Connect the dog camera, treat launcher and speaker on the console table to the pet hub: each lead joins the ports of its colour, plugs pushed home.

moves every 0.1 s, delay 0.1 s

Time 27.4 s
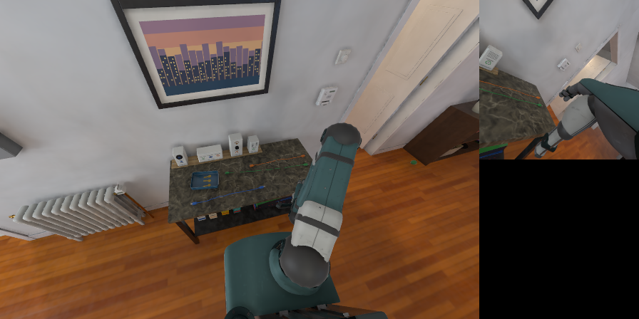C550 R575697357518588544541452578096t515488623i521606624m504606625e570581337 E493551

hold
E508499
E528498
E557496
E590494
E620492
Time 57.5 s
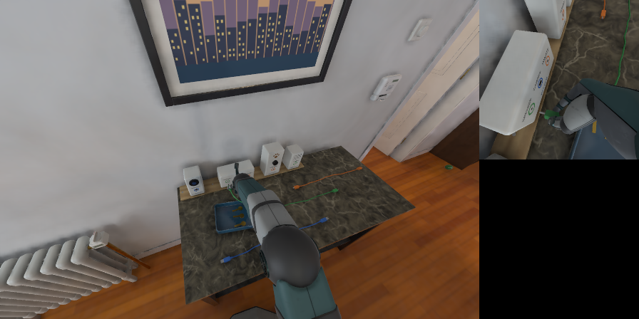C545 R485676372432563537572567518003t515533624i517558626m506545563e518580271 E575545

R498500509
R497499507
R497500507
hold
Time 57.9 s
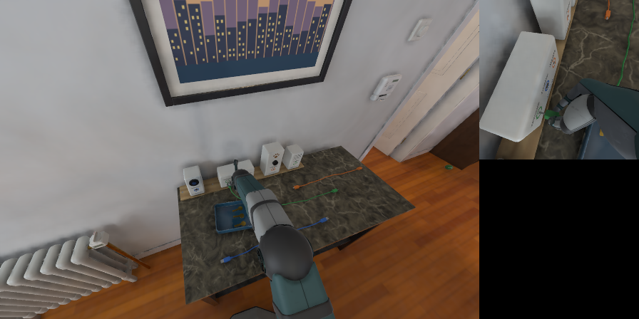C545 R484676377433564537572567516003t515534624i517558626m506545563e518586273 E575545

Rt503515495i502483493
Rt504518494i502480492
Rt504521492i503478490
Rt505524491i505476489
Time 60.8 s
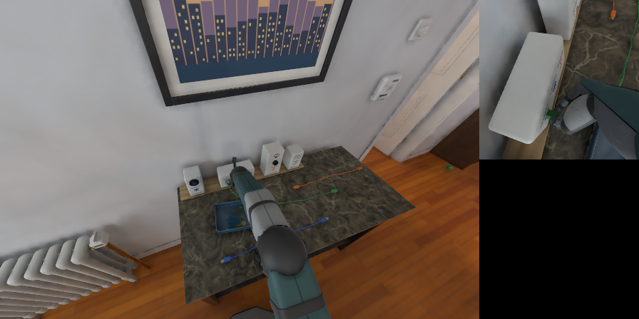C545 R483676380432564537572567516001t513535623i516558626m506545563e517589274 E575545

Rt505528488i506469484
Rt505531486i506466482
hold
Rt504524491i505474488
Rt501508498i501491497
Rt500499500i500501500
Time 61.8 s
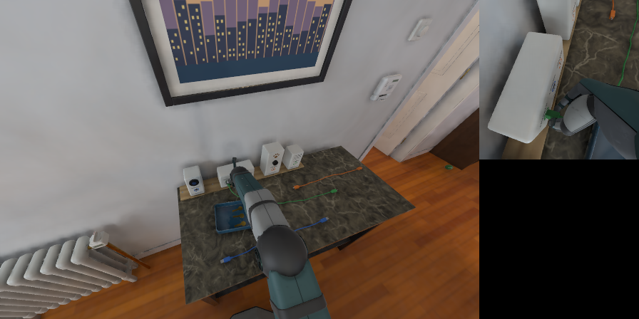C545 R483676380432564537572567517010t513529624i515564626m506544564e517588274 E575545

Ri500504499m500499507
R501499499t501496500i500504500
R507493495500501500500m500501504
R514487492m500501503
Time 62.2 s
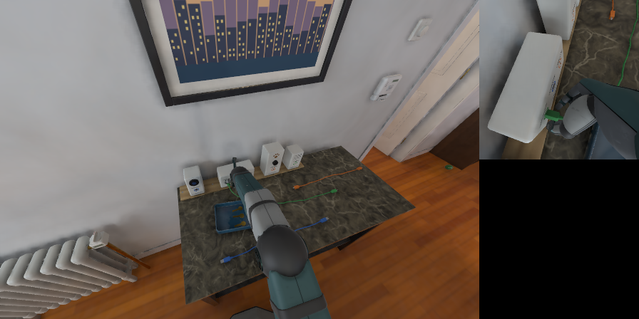C545 R484675379433564537572567516019t515524624i515571625m506544571e518587273 E575545

R516483488502499499500m500500502
R514485486503497498500m500500502
R509488486504494498500m500500502
R505491486506492497500
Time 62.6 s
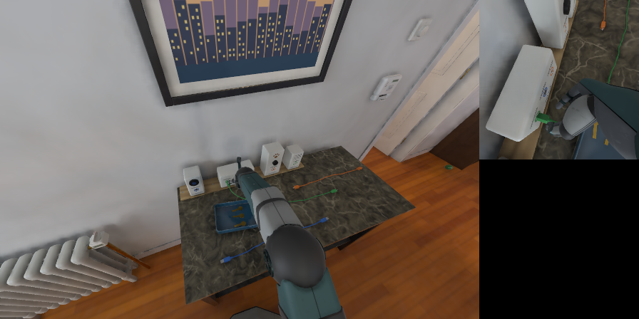C545 R489669375433564538573565520020t515522624i515572626m506544573e520578270 E575545

R504492484508488495500
R503491481509486494500
R503490480510485493500
R503490479510485493500
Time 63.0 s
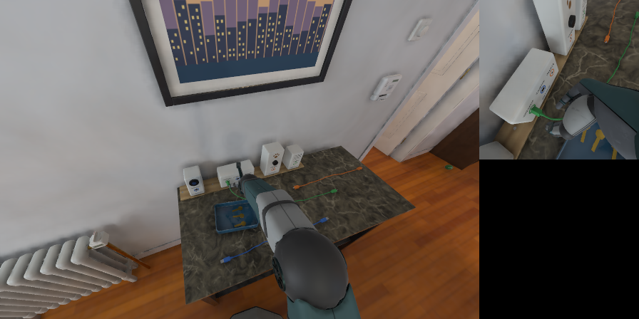C545 R490665366431565533572555543020t515522624i515572626m506544574e522567263 E575545

R503490479510486492500
R502490479511486492500
R502490479511486491500
R502490478511486491500
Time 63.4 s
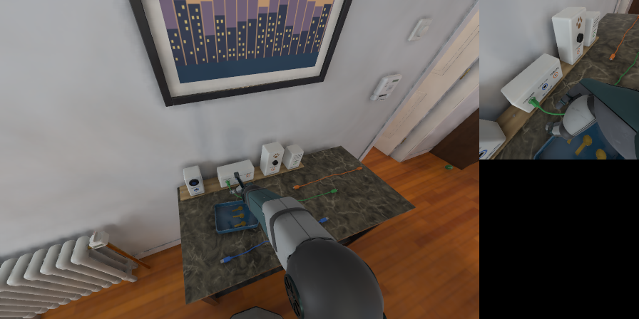C545 R492662359432567530567540563020t515522624i515572626m506544574e524560258 E575545

R502490478511487490500
R501490479511487490500
R501490479511487490500
R501490479510488490500
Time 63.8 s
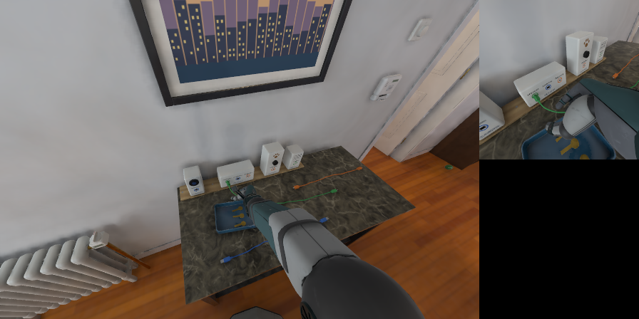C545 R493657349437573528556516581020t515522624i515572626m506544574e526552250 E575545

R501491481509489490500
R500492485508491492500
R499496491505495495500
R499499496
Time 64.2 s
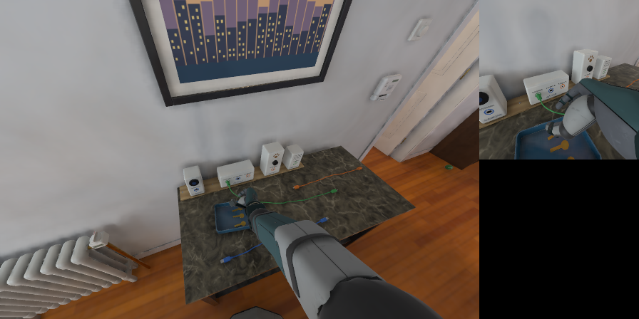C545 R494654343443576529546501589020t515522624i515572626m506544574e526549245 E575545

hold
hold
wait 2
B502500500
B507500501
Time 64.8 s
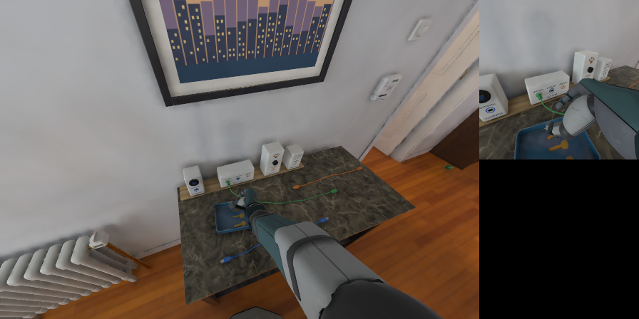C545 R494654342443576529546501589020t515522624i515572626m506544574e526549245 E575545

B516500502
B525500505
B533501510
B540501513
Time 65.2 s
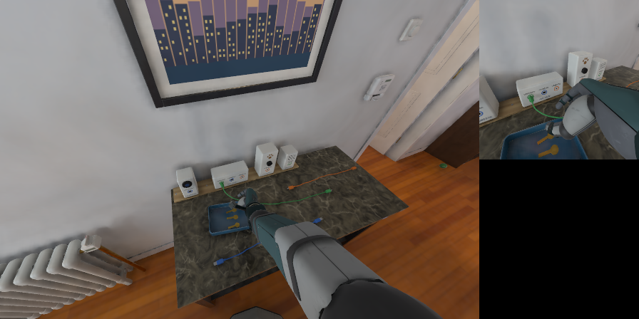C545 R494654342443576529546501589020t515522624i515572626m506544574e525549244 E575545

B547501512
B554502511
B560502511
B564502509
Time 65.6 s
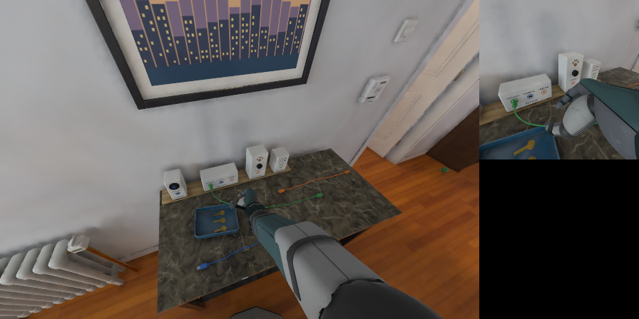C545 R494654342443576529546501589020t515522624i515572626m506544574e524549244 E575545

B568502508
B571502508
B574502507
B574502506
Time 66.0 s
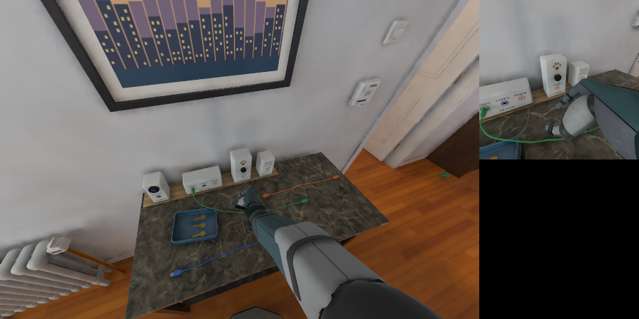C545 R494654342443576529546501589020t515522624i515572626m506544574e526549245 E575545

B574502505
B573502503
B571501502
B567501502
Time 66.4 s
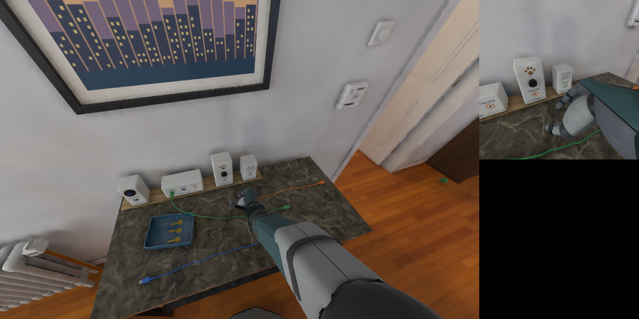C545 R494654342443576529546501589020t515522624i515572626m506544574e526549245 E575545

B563501503
B558501503
B552501502
B545501502
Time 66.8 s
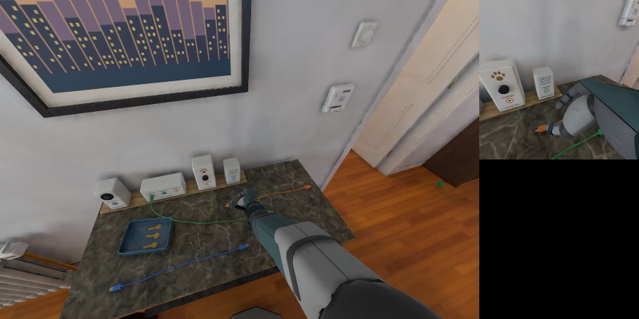C545 R494654342442576529546501589020t515522624i515572626m506544574e523549244 E575545

B538501501
B530501500
B522501499
B514501499
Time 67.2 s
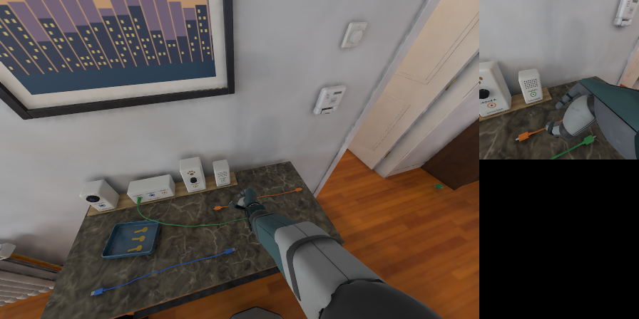C545 R494654342442576529546501589020t515522624i515572626m506544574e525549244 E575545

B507501501
B508501508
B518501521
R500500500 B531502535
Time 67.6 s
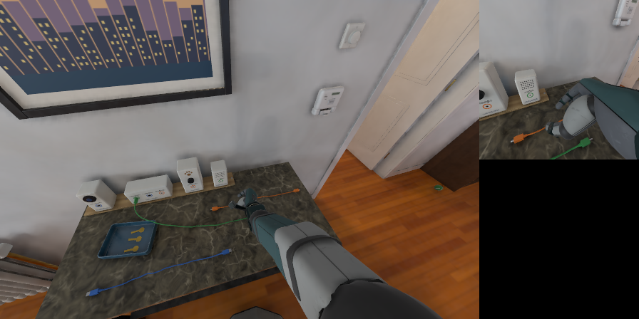C545 R494654342443577529546501589020t515522624i515572626m506544574e527549245 E575545

B543502544
B553503552
R500500500500500500500 B560503560
R500500500 B564504566
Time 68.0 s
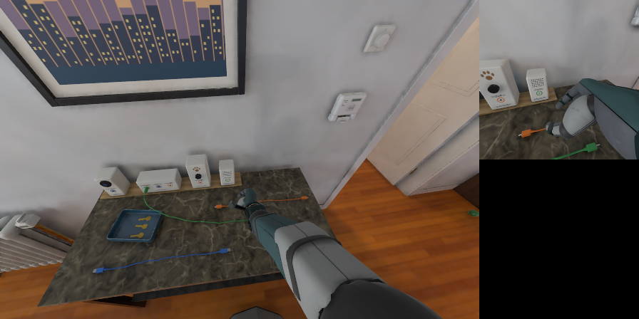C545 R494654342442576529546501589020t515522624i515572626m506544574e526549245 E575545

R499500500 B566504568
B566504568
B562504564
B556503559
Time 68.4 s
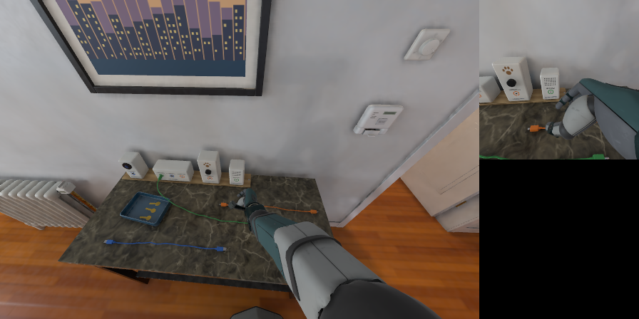C545 R493654342442576529546501589020t515522624i515572626m506544574e524549244 E575545

B547502548
B537502537
R500500500 B525501525
B512501510
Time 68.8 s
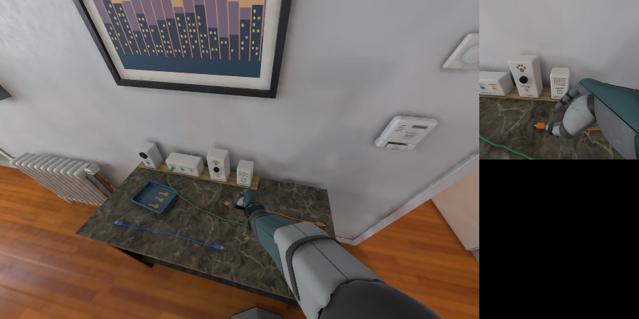C545 R493654342442576529546501589020t515522624i515572626m506544574e526549245 E575545

R501499500
hold
hold
hold
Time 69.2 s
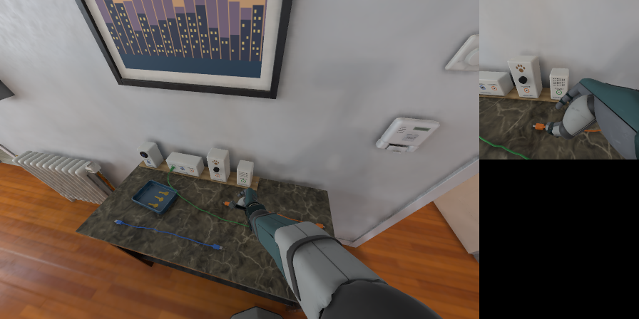C545 R494654343443576529546501589020t515522624i515572626m506544574e526549245 E575545

hold
hold
hold
hold
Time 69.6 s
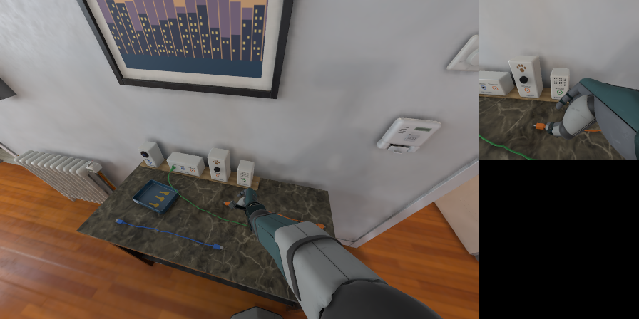C545 R494654342443576529546501589020t515522624i515572626m506544574e526549245 E575545

R501509504500499499500 B500500500
R501520509499499497500
R501532514498498496500
R502538517498498496500
